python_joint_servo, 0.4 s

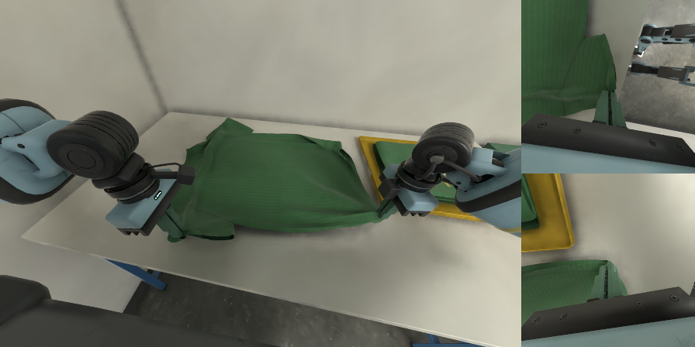R joints 99 50 -65 108 -101 103 -43, 499 -266 63, -1 -1 -100, -99 -11 1, 3. L joints 128 63 -91 136 103 -82 -16, 353 211 115, -6 -19 -98, -100 -1 7, 2. Torso joints 354. Base. Head 9 46. Camera 212 12 456, 69 11 -72, 15 -99 0
right.servo_j([1.735, 0.867, -1.127, 1.876, -1.758, 1.800, -0.746])
right.gripper.move(0.003)
left.servo_j([2.237, 1.106, -1.587, 2.380, 1.800, -1.433, -0.284])
left.gripper.move(0.002)
torso.move(0.354)
base.move(0.000, 0.000, 0.000)
head.move(0.152, 0.798)

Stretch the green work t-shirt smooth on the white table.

right.servo_j([1.745, 0.958, -1.147, 2.051, -1.691, 1.789, -0.611])
right.gripper.move(0.004)
left.servo_j([2.266, 1.170, -1.535, 2.384, 1.904, -1.450, -0.359])
left.gripper.move(0.004)
torso.move(0.355)
